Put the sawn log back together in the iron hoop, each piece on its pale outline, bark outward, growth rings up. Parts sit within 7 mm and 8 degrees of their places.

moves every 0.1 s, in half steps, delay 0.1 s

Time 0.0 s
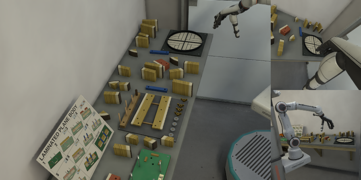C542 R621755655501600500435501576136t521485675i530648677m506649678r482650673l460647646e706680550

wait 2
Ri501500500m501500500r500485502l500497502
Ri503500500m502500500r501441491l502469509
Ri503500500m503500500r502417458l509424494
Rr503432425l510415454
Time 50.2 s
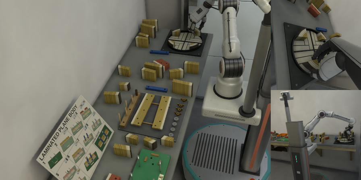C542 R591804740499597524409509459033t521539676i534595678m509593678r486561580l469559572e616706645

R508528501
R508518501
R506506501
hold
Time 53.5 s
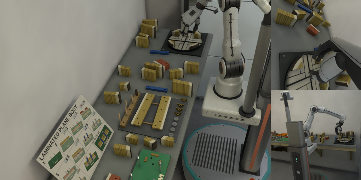C542 R571789704497598521413508451045t521533677i534600678m509600678r486557594l469556584e609685613

R446502401494492499500
R446502401493492500500
R447500403494494502500
R448502402496494501500
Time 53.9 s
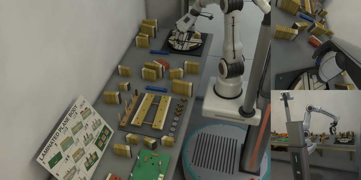C542 R559790682497598518416508447045t521533677i534600678m509600678r486557594l469556584e608680600

R450502400496494501500
R449500399496492501500
R450500400496492501500
R452502399494494502500
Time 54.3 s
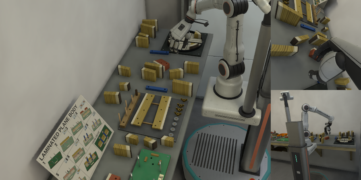C542 R549790661497599517419507442045t521533677i534600678m509600678r486557594l469556584e611678586

R453502401494494502500
R453500401496492501500
R454500400496492501500
R456500398494494502500
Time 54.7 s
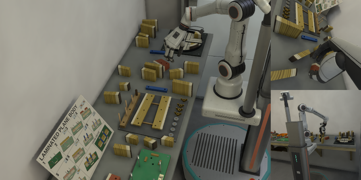C542 R539791639498599514422507438045t521533677i534600678m509600678r486557594l469556584e616678577

R456502398494494502500
R456502398494492502500
R456500398494492502500
R458500397495494504500
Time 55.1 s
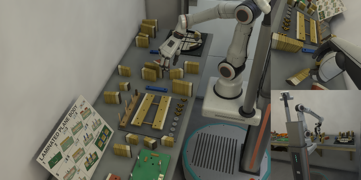C542 R531791619498599512425506435045t521533677i534600678m509600678r486557594l469556584e621679574

R459500396494494502500
R460500398494494502500
R460500398494494502500
R462502397494492502500
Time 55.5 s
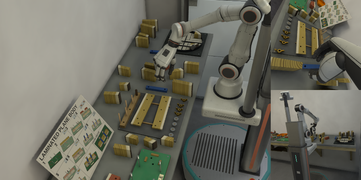C542 R521792594498599510428505431045t521533677i534600678m509600678r486557594l469556584e626679575

R462500397494492502500
R462500397494494502500
R462500397494494502500
R464500395494494502500
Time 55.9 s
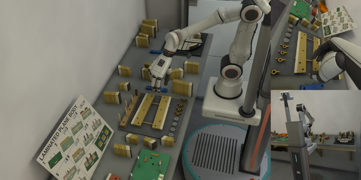C542 R513792571498600508432505427045t521533677i534600678m509600678r486557594l469556584e623679579

R466500396494494502500
R467500393494492502500
R467500393494492502500
R467500393494494502500
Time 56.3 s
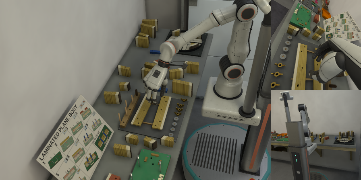C542 R506793548499600506436504423045t521533677i534600678m509600678r486557594l469556584e614678581

R468500395494494502500
R471500395493494500500
R471500392493494500500
R471500392496492501500
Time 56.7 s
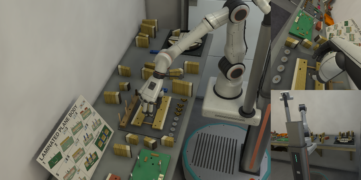C542 R500793525500600504439503421045t521533677i534600678m509600678r486557594l469556584e602679577

R471502392496492501500
R473506398493494500500
R478508405493496500500
R481510422496496501500
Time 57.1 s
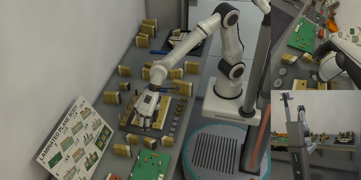C542 R495795505501600503443503418045t521533677i534600678m509600678r486557594l469556584e593681572

R487514448497496502500
R493512473
hold
hold
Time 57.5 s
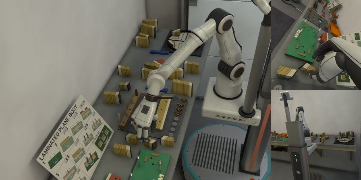C542 R493798492501600502445502416045t521533677i534600678m509600678r486557594l469556584e586684566

hold
R501500502
hold
hold
